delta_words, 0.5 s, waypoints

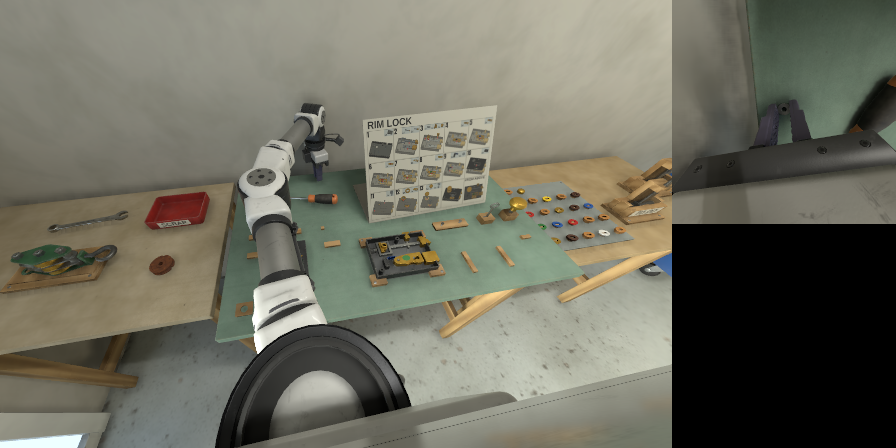R -68 531 686, 1 100 0, 42 -1 -91, 17. Base. Head -10 50. Camera 548, 0 77 64, 100 0 0

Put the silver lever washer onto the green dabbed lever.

R left 11 up 104 near 31 ccw 1 close 16 E500500
